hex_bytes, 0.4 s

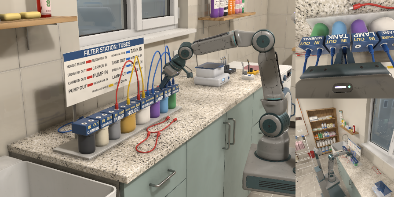R 65 464 1950, -49 82 30, -51 1 -86, 13. Base. Camera 1523, -1 26 96, 100 2 0

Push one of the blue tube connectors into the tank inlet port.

7F57F57ED8087FE800FFF800800800
